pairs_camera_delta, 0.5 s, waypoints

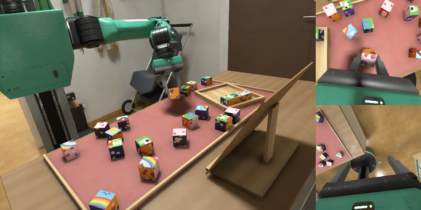R -491 -54 385, 11 91 41, -88 28 -38, 110. L 57 -58 810, 21 98 -5, -97 20 -15, 39. Base. Camera 385, -11 -91 -41

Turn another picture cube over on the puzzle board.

R: position x=+0 y=+1 z=+0 | L: position x=+4 y=+29 z=+9 rotation rx=-19.0 ry=+3.8 rz=-2.5 grip=-1 | base forward=+0 left=+0 turn_left=+0.0
